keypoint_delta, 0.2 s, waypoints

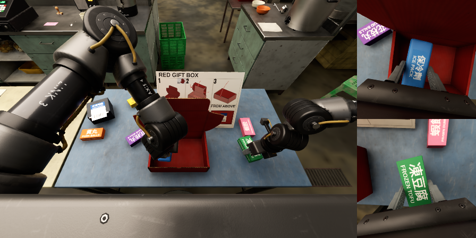R 322 587 226, -4 98 17, 97 0 25, 54. L -55 565 236, 3 94 34, 100 0 -8, 55. Base. Head 0 56. Camera 685, 0 83 56, 100 0 0

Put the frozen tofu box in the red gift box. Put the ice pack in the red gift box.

R498500501510499501491499496 L511540510488500503508500497 E501500
